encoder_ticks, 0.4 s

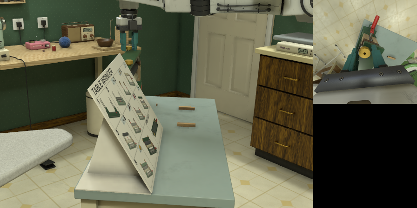R joints -26 85 70 27 -70 -95 -149, 1009 102 224, 0 1 -100, -51 -86 -1, 37. Torso joints 450. Base. Camera 76 1376 517, 50 -80 -32, -84 -53 2
1756,3020,2844,2357,1257,968,350,37,450,0,0,2048

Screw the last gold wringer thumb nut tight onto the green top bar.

1757,3021,2843,2354,1256,967,353,0,450,0,0,2048
